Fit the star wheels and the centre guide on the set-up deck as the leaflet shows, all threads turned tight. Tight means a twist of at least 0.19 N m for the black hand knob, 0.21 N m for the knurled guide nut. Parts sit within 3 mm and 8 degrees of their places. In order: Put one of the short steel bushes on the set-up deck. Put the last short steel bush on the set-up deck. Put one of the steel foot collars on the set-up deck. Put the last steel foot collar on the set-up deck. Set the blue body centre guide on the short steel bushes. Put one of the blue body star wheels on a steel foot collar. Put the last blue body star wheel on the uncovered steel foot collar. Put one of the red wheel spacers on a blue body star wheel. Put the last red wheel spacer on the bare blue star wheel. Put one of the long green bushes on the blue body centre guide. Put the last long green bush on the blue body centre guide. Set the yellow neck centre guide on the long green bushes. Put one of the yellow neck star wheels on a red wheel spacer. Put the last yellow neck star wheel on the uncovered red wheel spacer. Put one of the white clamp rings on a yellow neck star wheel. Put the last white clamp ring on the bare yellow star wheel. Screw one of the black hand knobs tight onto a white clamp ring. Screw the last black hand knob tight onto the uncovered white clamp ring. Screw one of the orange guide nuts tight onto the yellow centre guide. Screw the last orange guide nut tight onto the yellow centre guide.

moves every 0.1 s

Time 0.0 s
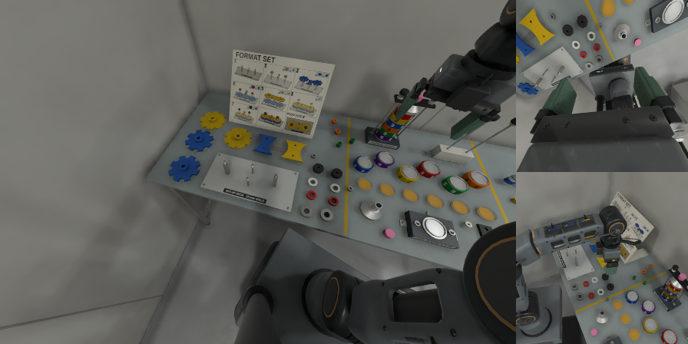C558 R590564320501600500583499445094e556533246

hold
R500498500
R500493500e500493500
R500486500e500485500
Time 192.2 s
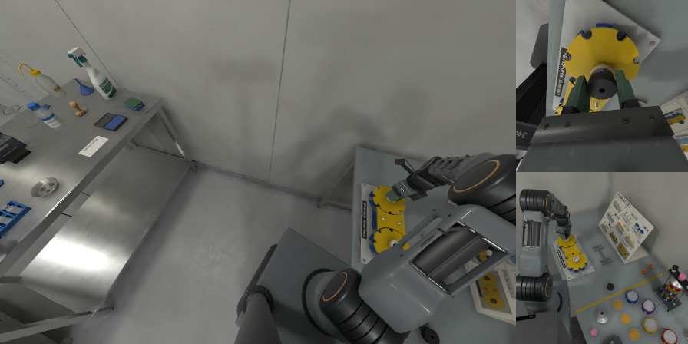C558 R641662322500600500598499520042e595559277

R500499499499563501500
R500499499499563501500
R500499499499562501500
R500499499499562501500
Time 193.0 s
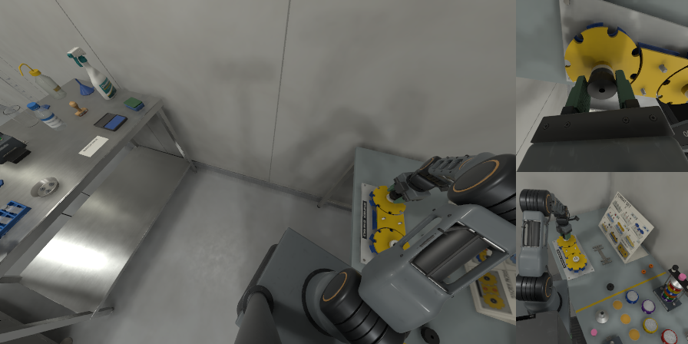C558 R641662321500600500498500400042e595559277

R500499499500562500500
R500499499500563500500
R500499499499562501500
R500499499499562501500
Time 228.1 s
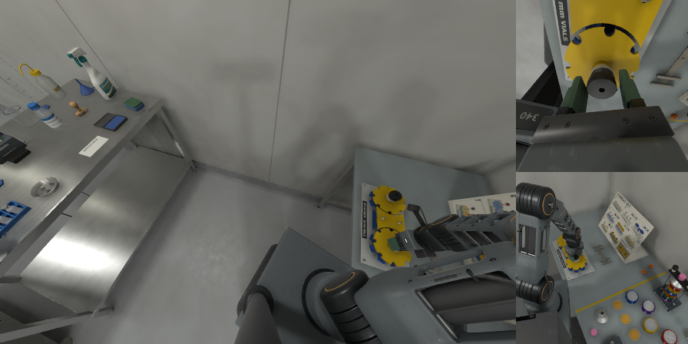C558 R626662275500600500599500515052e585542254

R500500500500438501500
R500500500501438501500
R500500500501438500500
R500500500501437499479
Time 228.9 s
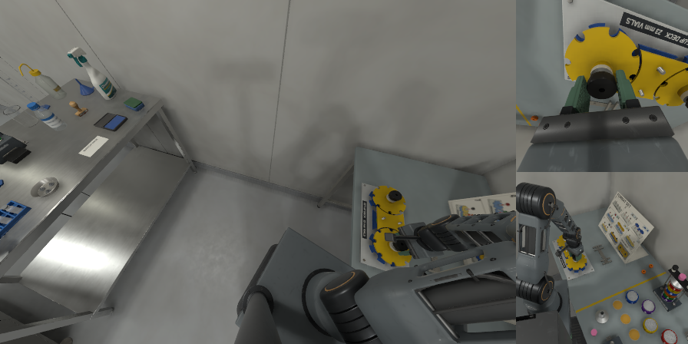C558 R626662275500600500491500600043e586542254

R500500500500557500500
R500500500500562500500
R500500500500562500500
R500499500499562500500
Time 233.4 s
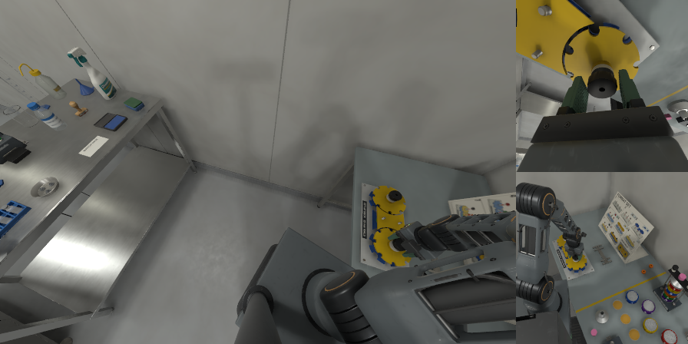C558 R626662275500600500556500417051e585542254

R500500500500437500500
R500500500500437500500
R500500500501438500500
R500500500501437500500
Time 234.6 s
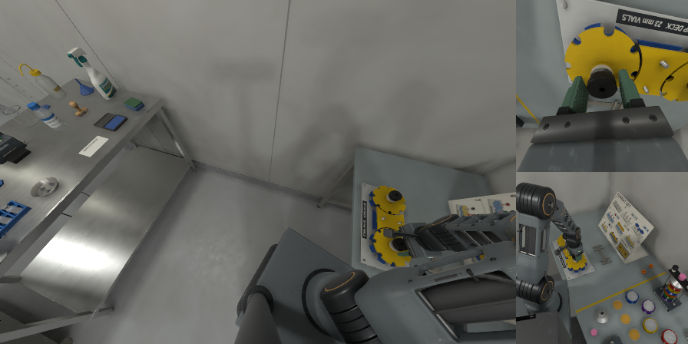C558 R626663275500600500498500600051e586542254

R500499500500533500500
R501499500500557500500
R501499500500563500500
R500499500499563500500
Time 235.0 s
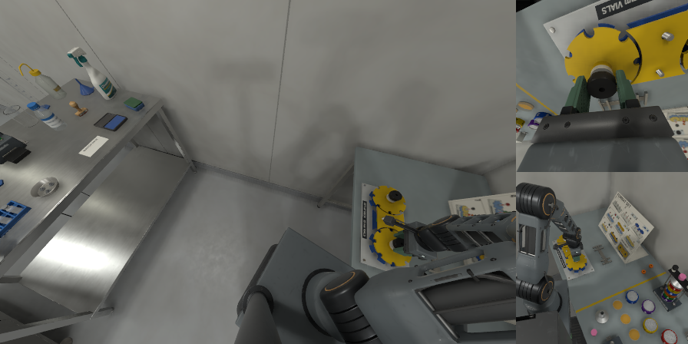C558 R626663275500600500550500586043e586542254

R500499500499563500500
R500499500499562500500
R500499500499562500500
R500499500499562500500
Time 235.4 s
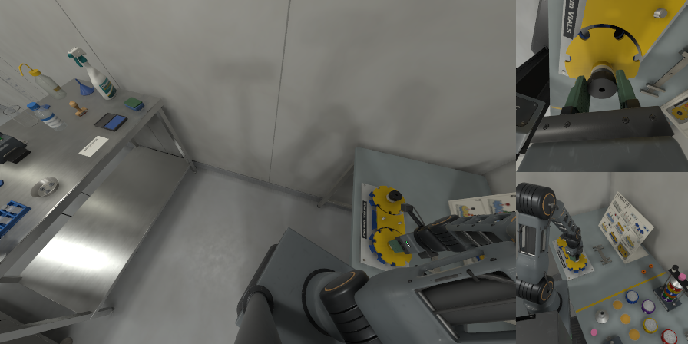C558 R626663275500600500599500515043e585542254

R500499500499563501500
R500499500499563501500
R500499500499562501500
R500499500500563501500
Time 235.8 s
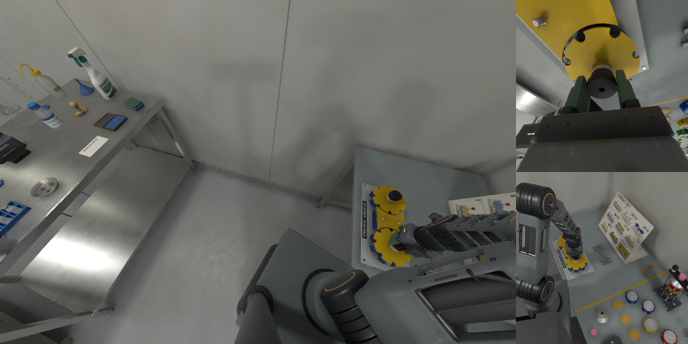C558 R626663275500600500573500432043e586542254

R500499500500563500500
R500499500500562500500
R500499500500562500500
R500499500500563500500
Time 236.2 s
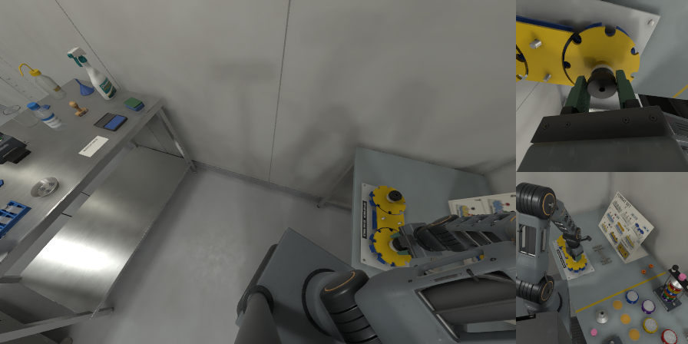C558 R626663275500600500494500400043e586542254

R500499500500563500500
R500499500500562501500
R500499500500562501500
R500499500499562500500
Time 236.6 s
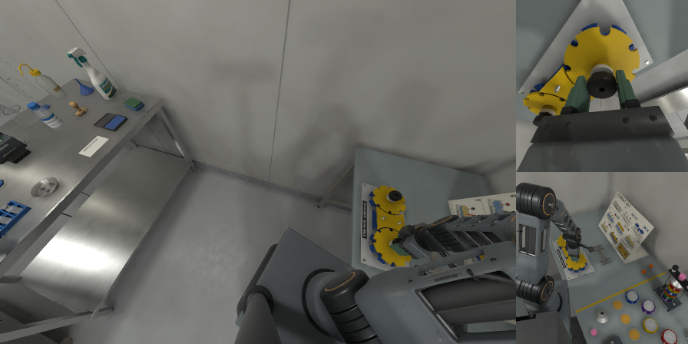C558 R626663275500600500418501443043e586542254

R500499500499562501500
R500499500499563501500
R500499500499562501510
R500499500500563501508
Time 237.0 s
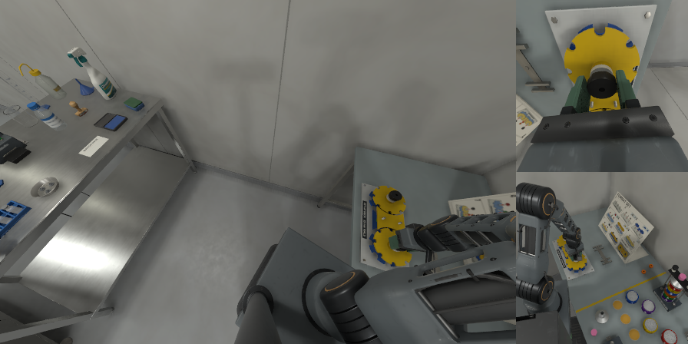C558 R626663275501600500404500528043e586542254

R500498500500554501500
R500498500500513501500
R500498500500468501500
R500500500500443500500
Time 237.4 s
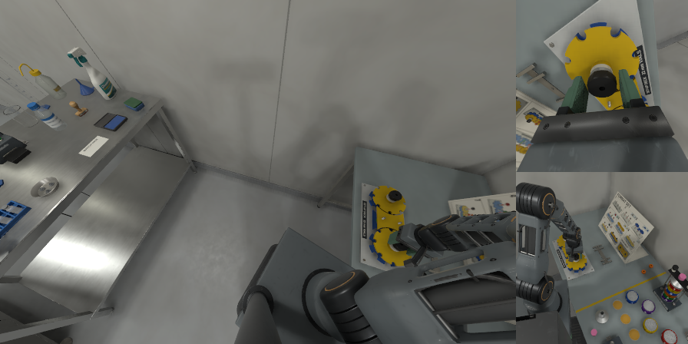C558 R626662275500600500413500549051e585542254

R500501500500437500500
R500500500500438500500
R500500500500438501500
R500500500501438501500
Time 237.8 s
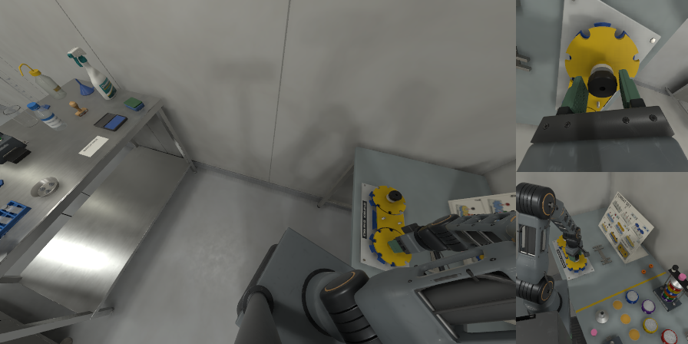C558 R626662275500600500407500463051e585542254

R500500500501437500500
R500500500501437500500
R500500500500437500500
R500500500500438500500
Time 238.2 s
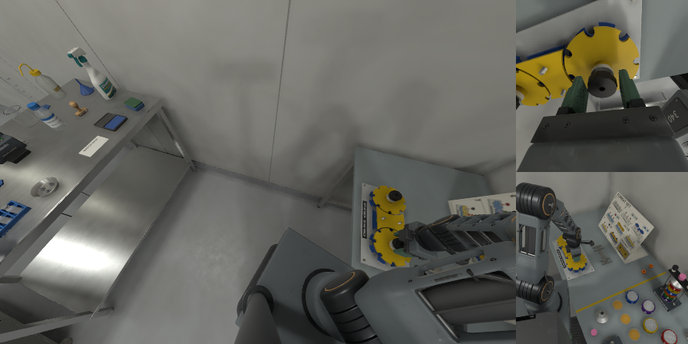C558 R626662275500600500471500404051e586542254

R500500500500438500500
R500500500501437500500
R500500500501437500500
R500500500500438500500
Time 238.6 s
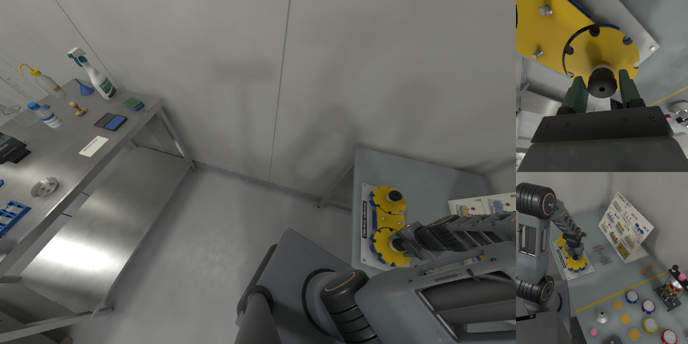C558 R626662275500600500557500417051e586542254

R500500500500438500500
R500500500500438500500
R500500500501438500500
R500500500501438500500
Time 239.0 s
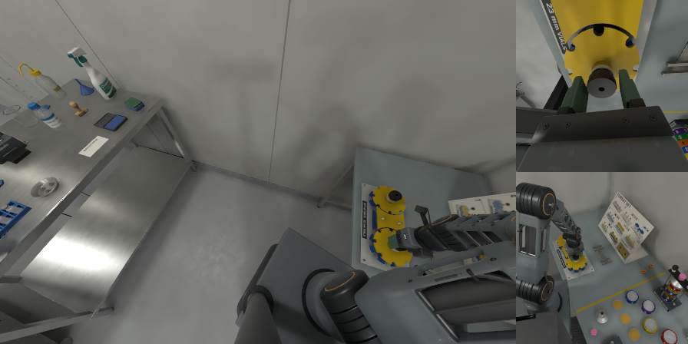C558 R626662275500600500600500492051e586542254

R500500500500438500500
R500500500500437500500
R500500500500437500500
R500500500501438500500
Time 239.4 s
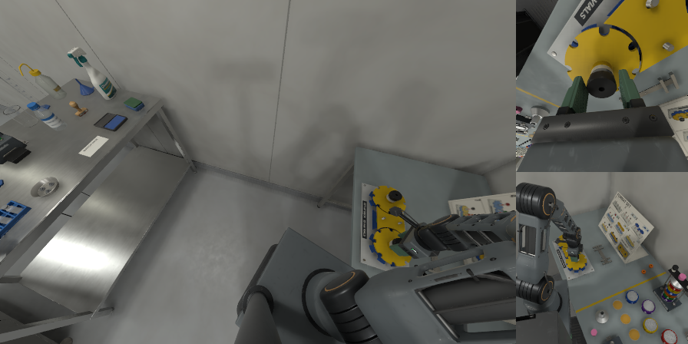C558 R626662275500600500569500573051e586542254

R500500500501438500480
R500499500501437500500
R500499500500442500500
R500500500500463500500
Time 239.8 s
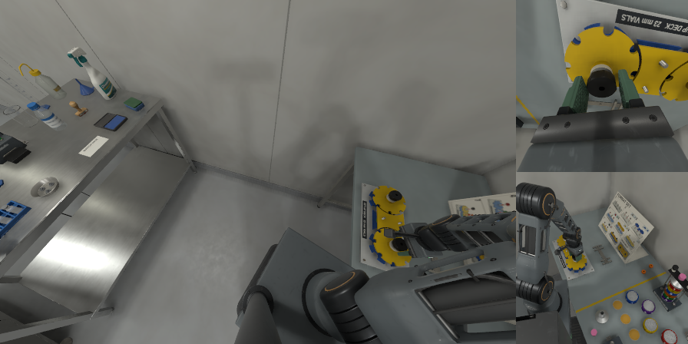C558 R626662275500600500489500599045e585542254

R500500500500485500500
hold
hold
hold
hold
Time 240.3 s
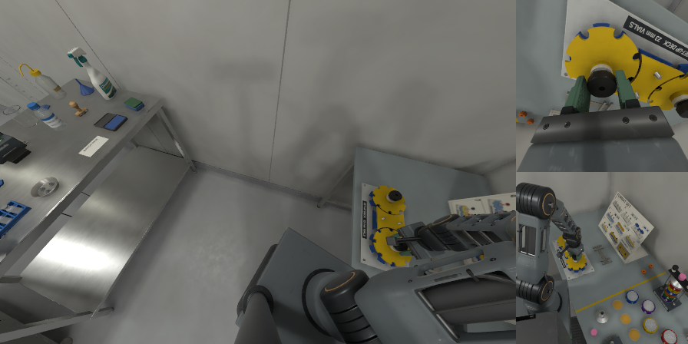C558 R626662275500600500475500597043e585542254

R500500500500525500500
R500500500500550500500
R500500500500561500500
R500500500500562500500
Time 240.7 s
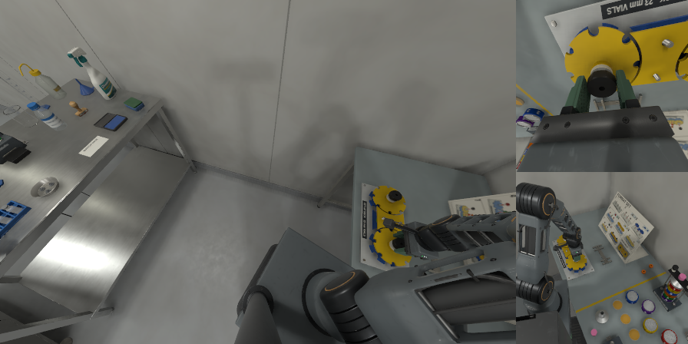C558 R626662275500600500541500591043e585542254

R500500500499562500500
R500500500499562500500
R500500500499563500500
R500500500499563500500
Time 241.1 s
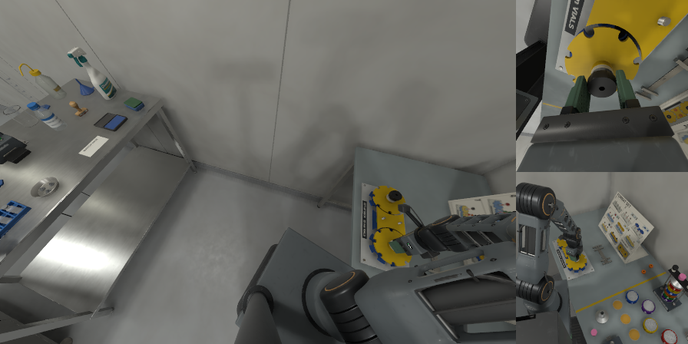C558 R626662275500600500593500536043e585542254

R500500500499562500500
R500500500499562501500
R500500500499562501500
R500500500500562500500
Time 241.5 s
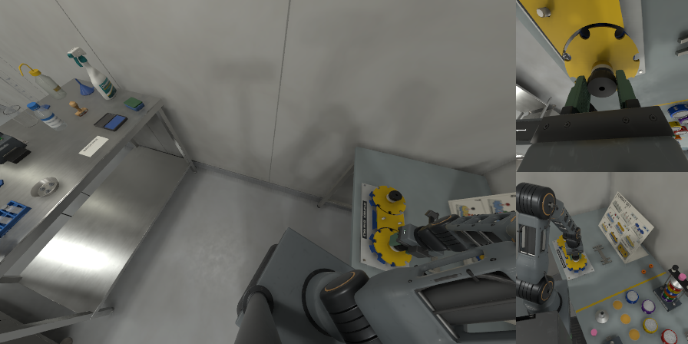C558 R626662275500600500581500441043e585542254

R500500500500563500500
R500500500500563500500
R500500500500562500500
R501500500500563500500
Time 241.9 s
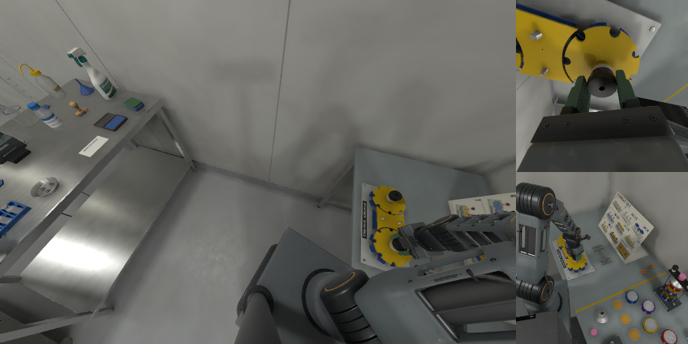C558 R626662275500600500505500400043e585542254

R501500500500563500500
R501500500499563500500
R500500500499563501500
R500500500500562501500
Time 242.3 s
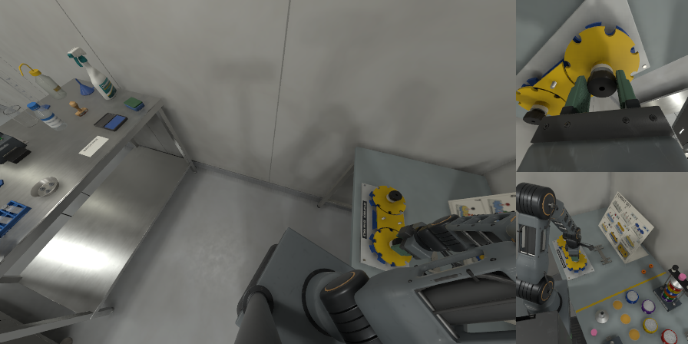C558 R626662275500600500433500426043e586542254

R500500500499562501500
R500500500499562501500
R500499500499562501500
R500499500500563501510
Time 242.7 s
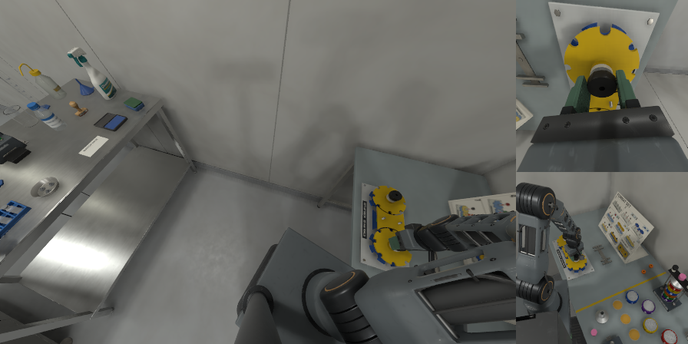C558 R626663275500600500401500516043e585542254

R500499500500563501508
R500499500500555501500
R500500500500513501500
R500500500500467500500
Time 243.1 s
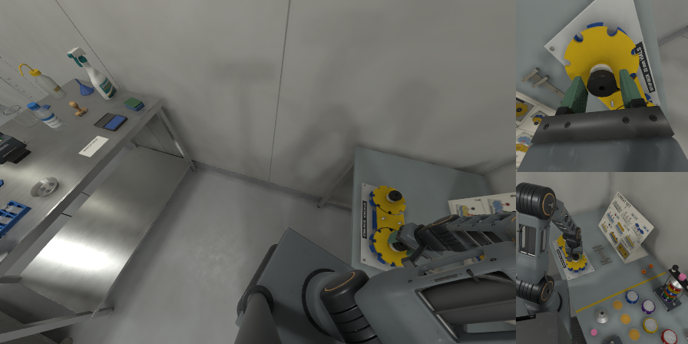C558 R626662275500600500418500557051e585542254

R500500500500443500500
R500500500500438500500
R500500500500438500500
R500500500500437500500
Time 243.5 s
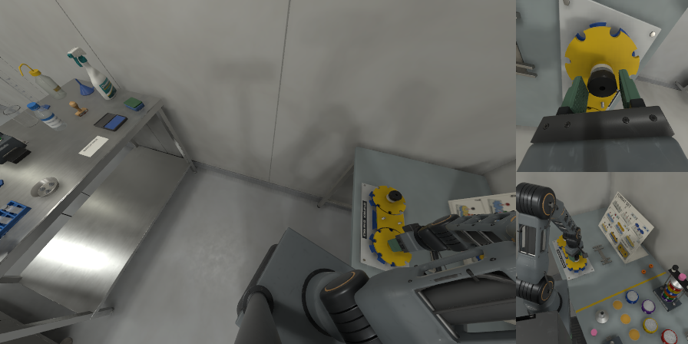C558 R626662275500600500404500473051e585542254

R500500500501437500500
R500500500501437500500
R500500499500438500500
R500500500500438500500
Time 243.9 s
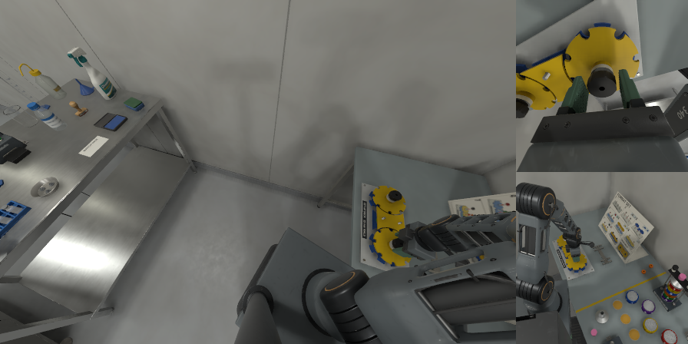C558 R626662275500600500460500408051e585542254

R500500500500438500500
R500500500500437500500
R500500500500438500500
R500500500500438500500
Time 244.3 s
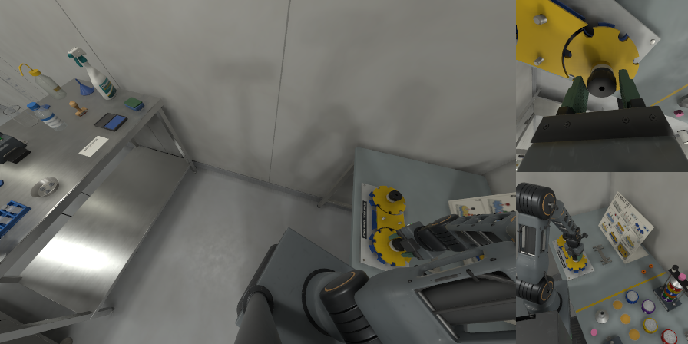C558 R626662275500600500546500411051e585542254

R500500500500437500500
R500500500500437500500
R500500500500437500500
R500500500500438501500
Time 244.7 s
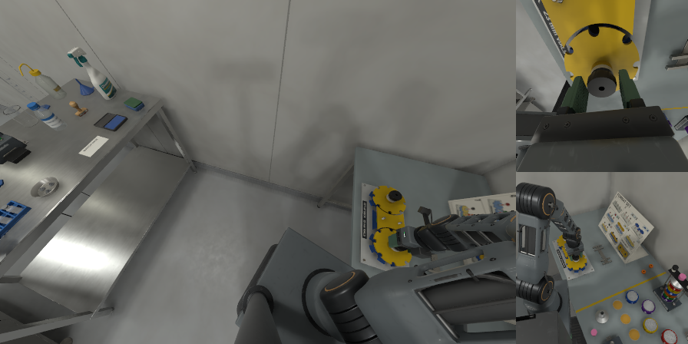C558 R626662275500600500596499471051e585542254

R500500500500439501500
R500500500501438500500
R500500500501438500500
R500500500501438500500
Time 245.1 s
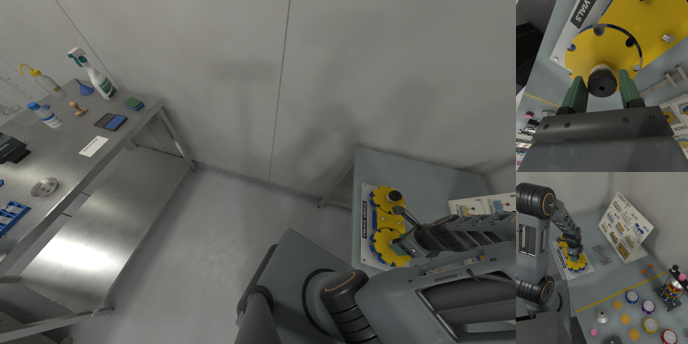C558 R626662275500600500577500564051e586542254

R500500500500438500500
R500500500500438500480
R500500500500438500500
R500500500501445500500
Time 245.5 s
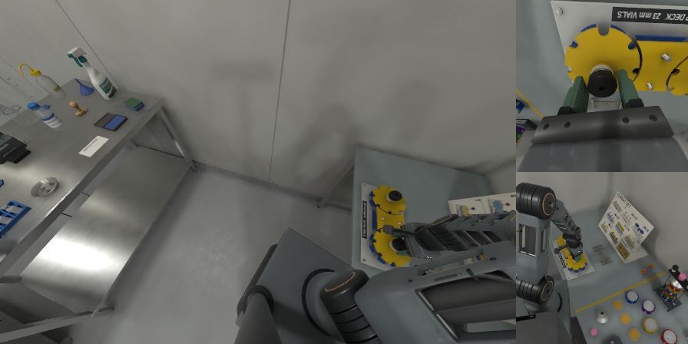C558 R626663275500600500499500600044e586542254

R500500500501486500500
R500499500500532500500
R500499500500557500500
R500499500500562500500
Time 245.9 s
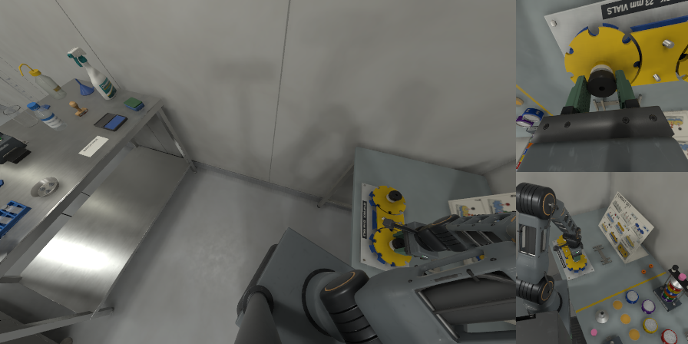C558 R626663275500600500530500595042e585542254

R500499500499562500500
R500499500499562500500
R500499500499562500500
R500499500499562500500
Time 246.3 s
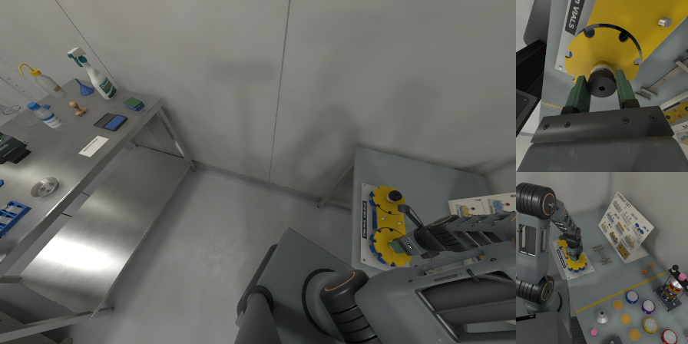C558 R626663275500600500596500526042e586542254

R500499500499562500500
R500499500499562500500
R500499500500562501500
R500499500500562501500
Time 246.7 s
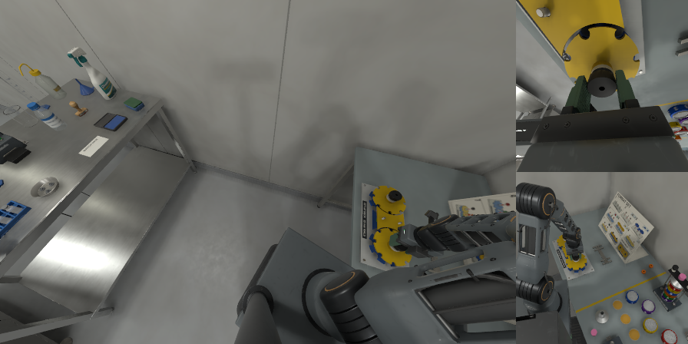C558 R626663275500600500587500451042e585542254

R500499500500562500500
R500499500500563500500
R501499500500562500500
R501499500500561500500
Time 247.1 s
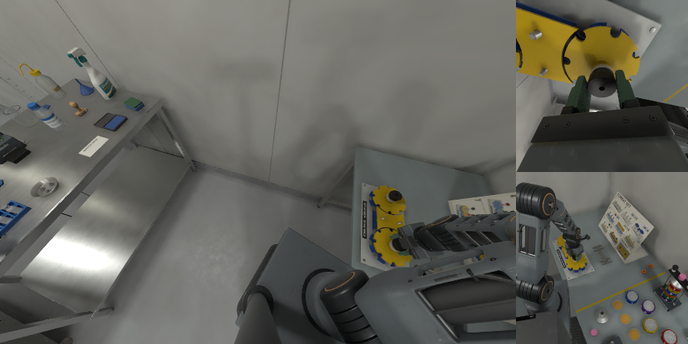C558 R626663275500600500517500401042e586542254

R501499500500562500500
R501499500500563500500
R500499500500563500500
R500499500499562500500
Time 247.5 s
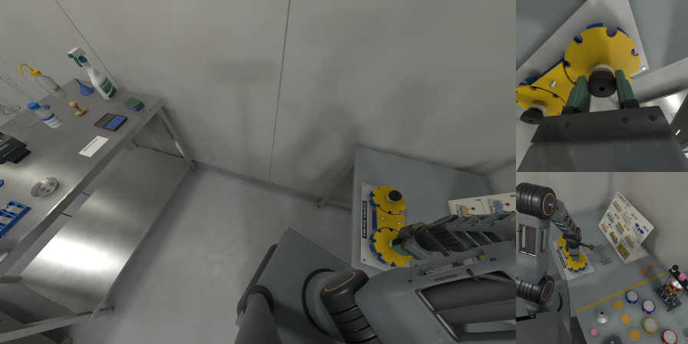C558 R626663275500600500427500431043e585542254

R500499500499563500500
R500499500500560500500
R500500500500540500500
hold
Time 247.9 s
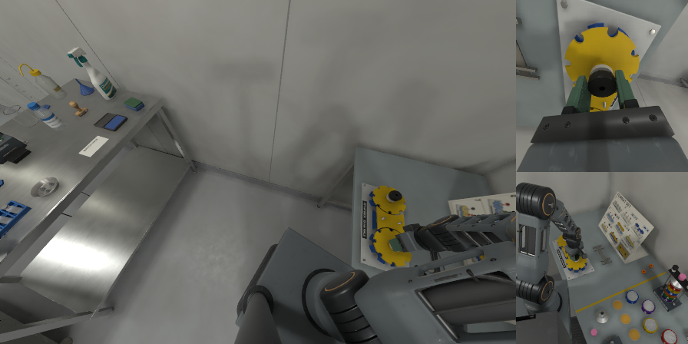C558 R626662275500600500400500491041e585542254

hold
hold
R500500501500523501500
R500500501500542501500
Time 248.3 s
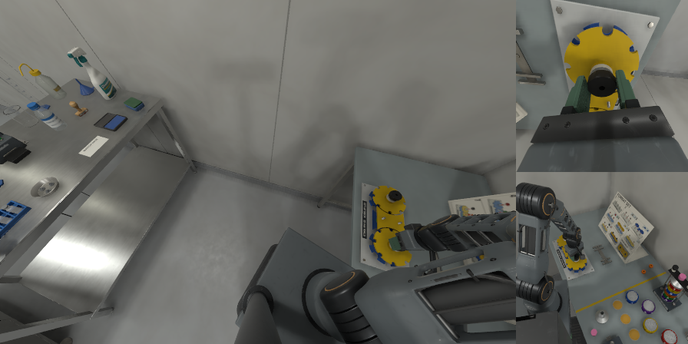C558 R626662275500600500400500509043e585542254

R500500500500535500500
R500500499500516500500
hold
hold
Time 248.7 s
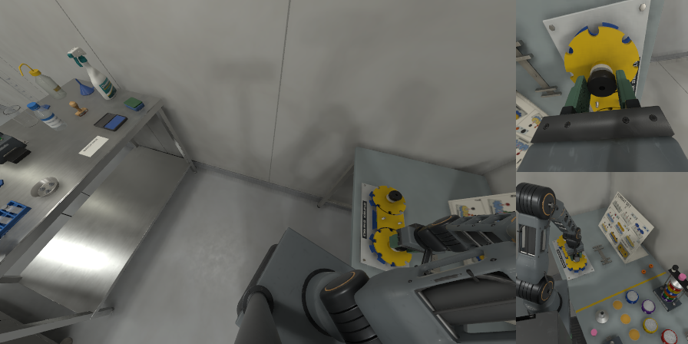C558 R626662275500600500405500530043e585542254

R500500500500501500510
R500500500500501500509
hold
hold
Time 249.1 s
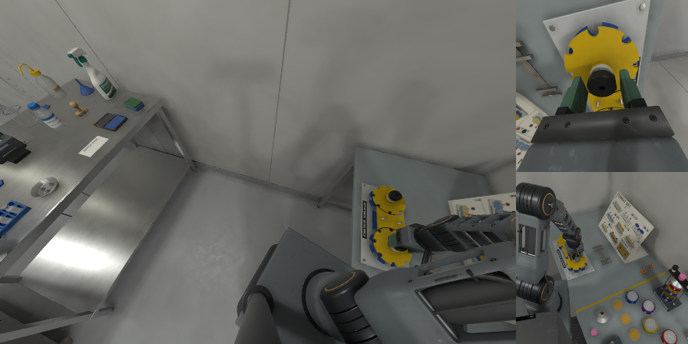C558 R626662275500600500405500531053e585542254

R500498500
R500490500
R502483498500499500490
R511484487500490500500
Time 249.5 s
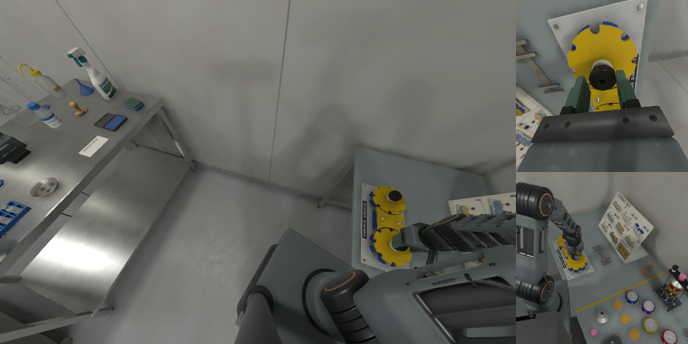C558 R626659275500600500405500530043e583540252

R522490474500479500500
R530497465500465500500
R532503463500455500500
R533506461500451500500
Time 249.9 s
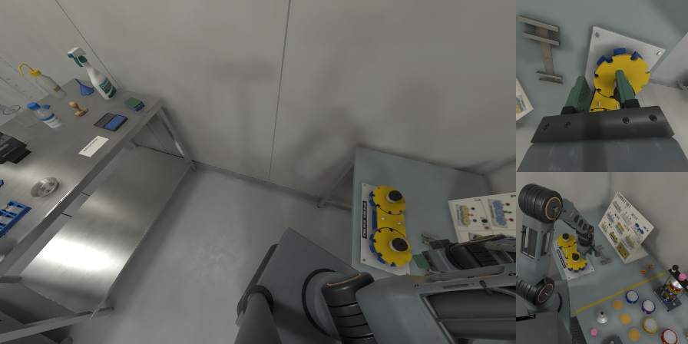C558 R638657260500600500403500477042e587541247

R535507459500451500500
R535508458500453499500
R535508458500453499500
R535508458500453499500
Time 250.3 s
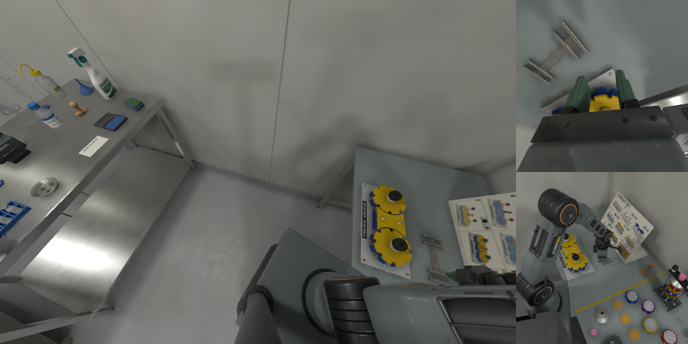C558 R653660243500600501439500421042e597546240

R536508458500453499500
R536509458499453500500
R536509459499453499500
R535508459500454499500
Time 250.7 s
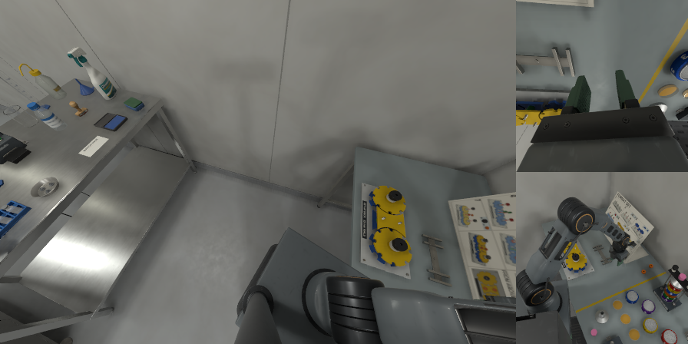C558 R668663226500600500501500400042e606554232

R535508458500454499500
R535508458500453500500
R536508459500452500500
R535509460500451499500
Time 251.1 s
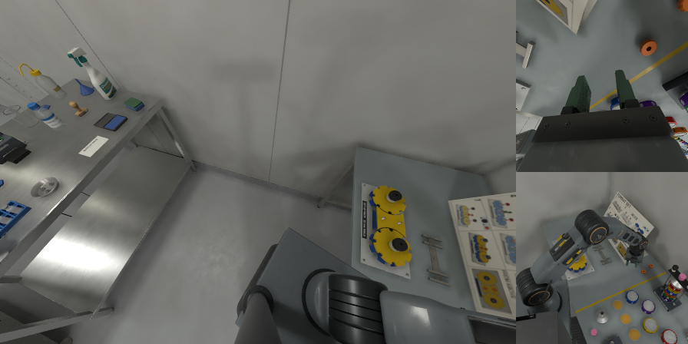C558 R682666209499600500563501422042e615566224

R532509461500451499500
R528510466500458499500
R524510473500468499500
R516511482500482499500
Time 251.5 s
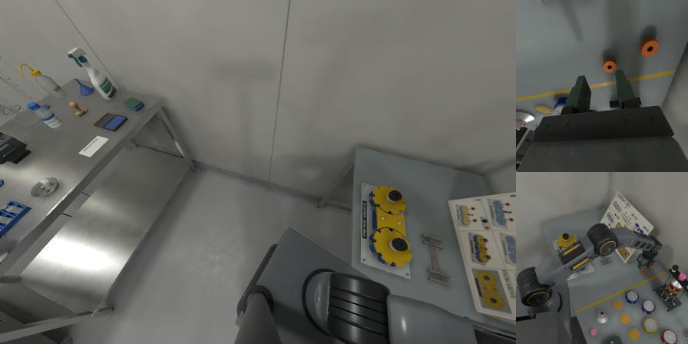C558 R694670195499600500594501466042e622580216

R509511490499493499500
R504507496
hold
hold
hold
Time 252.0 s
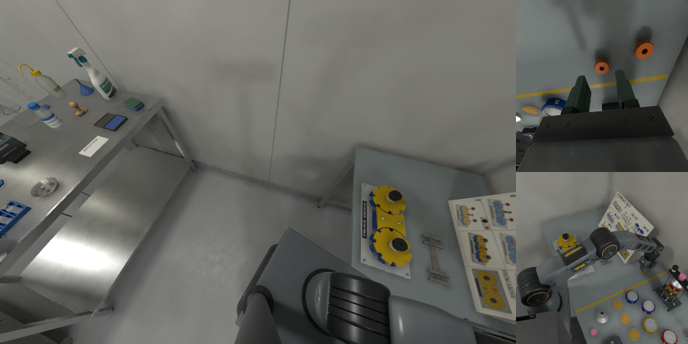C558 R695673194500600500595500469042e623585215

hold
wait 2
R500507501
R501516502
R501523502
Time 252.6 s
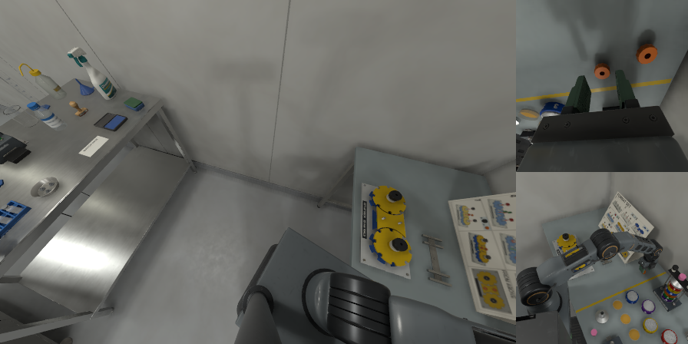C558 R695677194500600500595500469042e624587215

R501524502
R500520501
R500514500
R500507500
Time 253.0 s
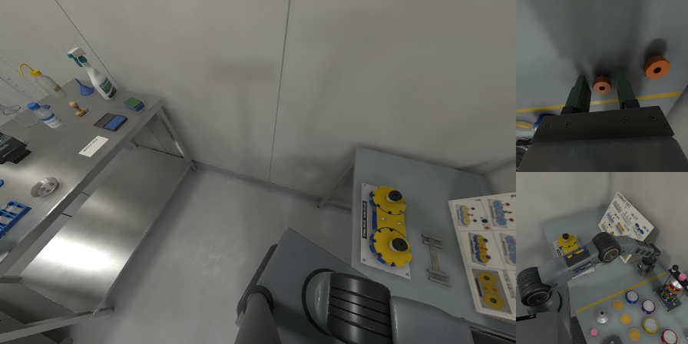C558 R696684194500600500595500469042e625592215

hold
R500500500
R500500500500500500472
hold
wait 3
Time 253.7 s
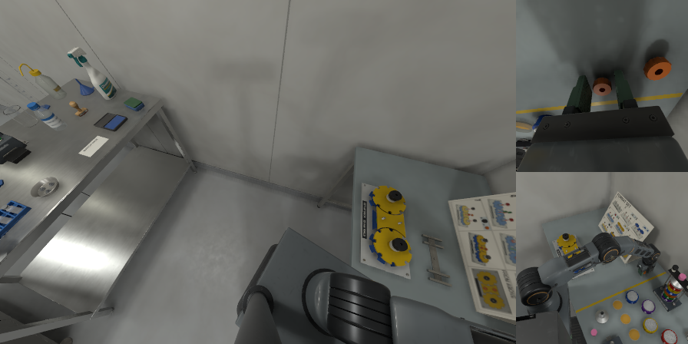C558 R696685194500600500595500469034e626593215

hold
hold
hold
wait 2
R500494500
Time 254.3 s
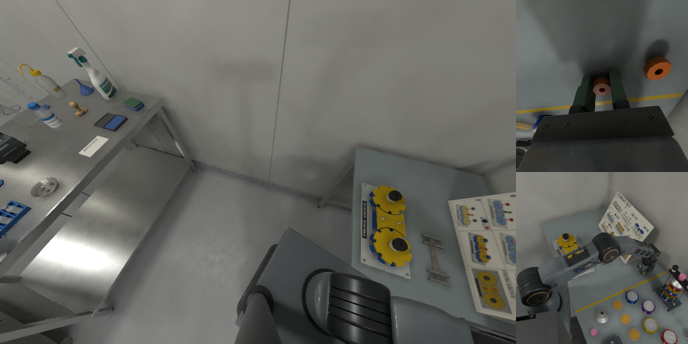C558 R696685194500600500595500469026e626593215

R500486500
R500472500
R498462504501499500500
R490461516501493500500
